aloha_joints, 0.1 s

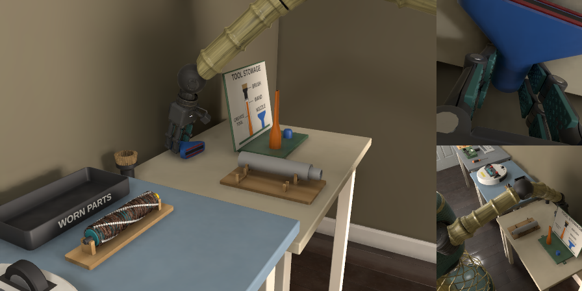R joints 112 10 14 67 137 33 -139, 1007 -264 790, 32 -13 -94, 23 97 -6, 36. Torso joints 596. Camera 421 852 1230, 35 -87 -34, -93 -37 -1
[1.956, 0.166, 0.243, 1.173, 2.384, 0.570, -2.429, 0.33, 0.596]

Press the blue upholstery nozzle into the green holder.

[1.968, 0.165, 0.239, 1.178, 2.394, 0.574, -2.436, 0.00, 0.597]
